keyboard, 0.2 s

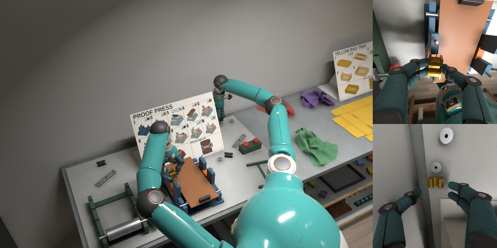R 149 1104 1444, -7 99 14, 44 15 -88, 53, tips 0 -35 145, 12 34 146, -12 34 147. L -59 1017 941, 17 99 0, 88 -15 44, 19, tips 0 18 144, 12 -17 146, -12 -18 146. Base. Camera 1177, 0 63 78, 100 0 0

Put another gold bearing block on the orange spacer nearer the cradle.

L> f7 s1 k1 q2 x15
